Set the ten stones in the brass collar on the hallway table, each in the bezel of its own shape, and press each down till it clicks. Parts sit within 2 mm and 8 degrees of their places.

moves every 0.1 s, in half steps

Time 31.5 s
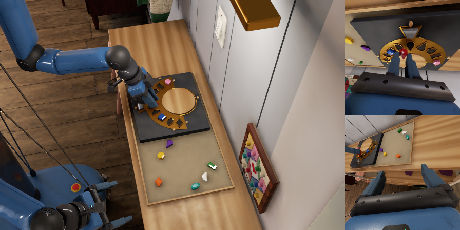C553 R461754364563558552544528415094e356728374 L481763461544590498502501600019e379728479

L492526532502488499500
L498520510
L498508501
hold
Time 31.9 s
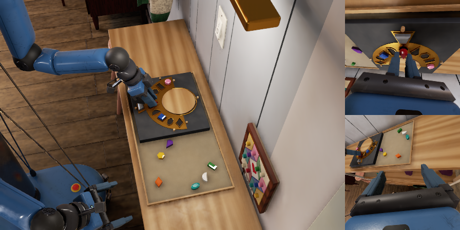C553 R461754364563558552544528415094e356728374 L480767463544590500499501600019e377728480

hold
L500504500
L502508499501498502500
L500510500
L500512500
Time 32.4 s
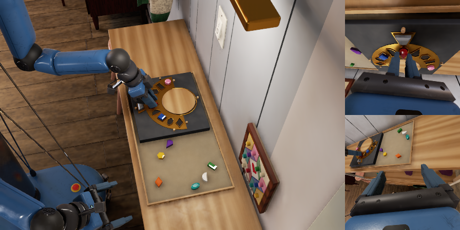C553 R461754364563558552544528415094e356728374 L480768463544590500498500600019e377728480

L500516500
L500522500
L502526499
hold
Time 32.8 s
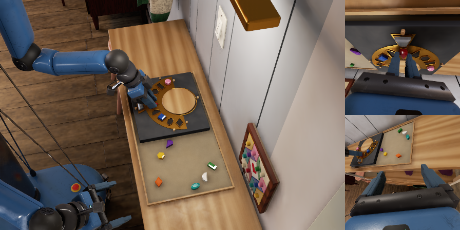C553 R461753364564557552544528415094e356728374 L480769463545589500498500600019e377727480

L501516502
L501508502
L500504500
hold
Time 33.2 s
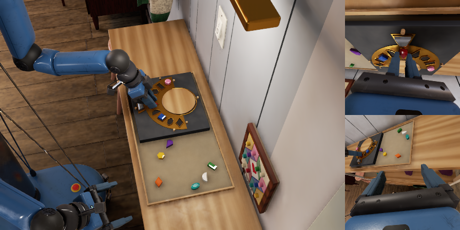C553 R461754363563558552544528415094e356728374 L480769463544590500498500600019e377728480

hold
hold
L502504499500500500511
hold
hold
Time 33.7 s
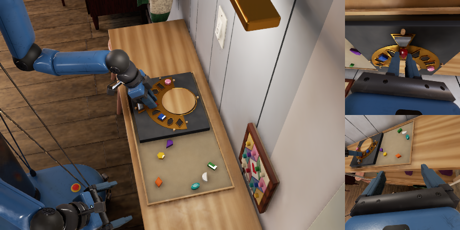C553 R461754364563558552544528415094e356728374 L480769463544590500498500600019e377728480

hold
hold
hold
L498498501
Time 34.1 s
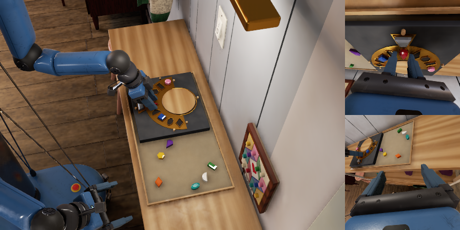C553 R462754364563558552544528415094e356728374 L480769463544590500498500600030e377728480

L498488501
L501476493
L508470468500502500500
L512470441500504500500
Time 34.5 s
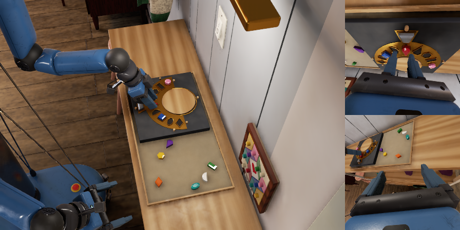C553 R461754364563558552544528415094e356728374 L481765460544590500499500600030e379728480

L517478415500506500500
L519488401500506500500
L520496396500506500500
L520500396498508501500
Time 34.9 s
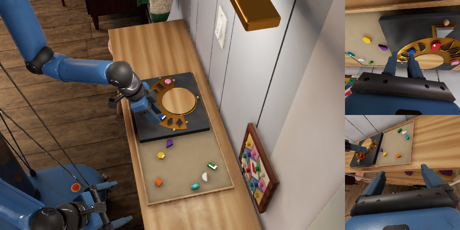C553 R461754364563558552544528415094e356728374 L485762440544590499503500600030e389727475

L520504396498508501500
L519508401500506500500
L517520415500506500500
L513532432
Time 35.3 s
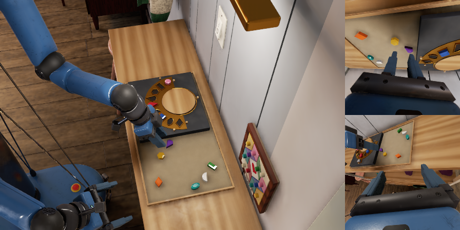C553 R461754364563558552544528415094e356728374 L489764421544590497507500600030e399725466

L506534463
L502526488
L500514500
L498504501
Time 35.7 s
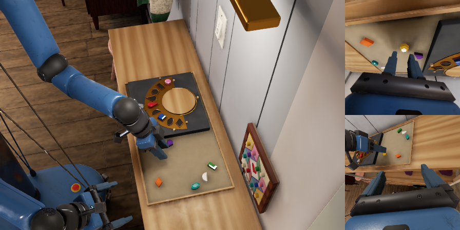C553 R461754364563558552544528415094e356728374 L490770414544590496509500600030e401724464

L498500501500502500500
L500500500
hold
hold
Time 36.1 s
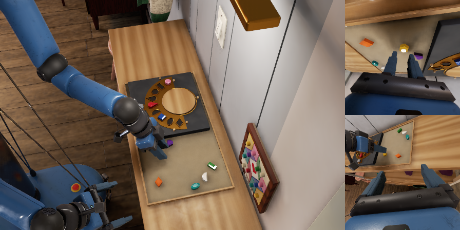C553 R461754364563558552544528415094e356728374 L490770414544590496509500600030e401724464

L500508500
L500516500
L500516500
L500514500
